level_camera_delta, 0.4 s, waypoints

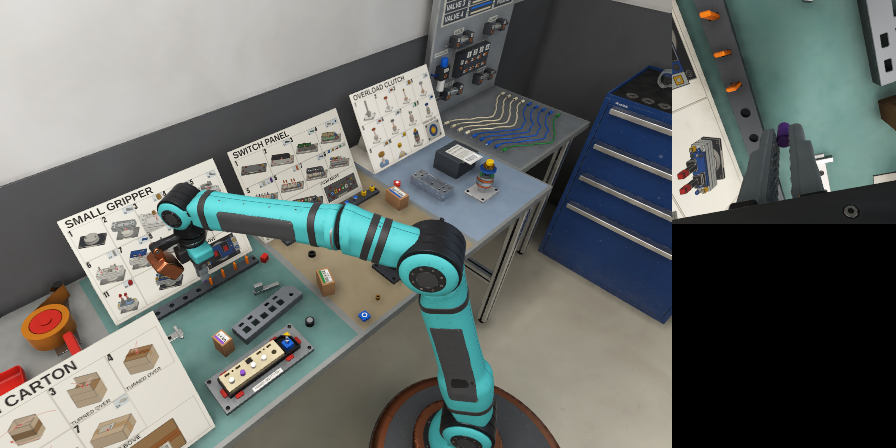R -337 851 755, 0 100 0, 66 0 -75, 10. Base. Camera 975, 0 67 74, 100 0 0

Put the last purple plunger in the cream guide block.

R620494394500500500490 B500500500
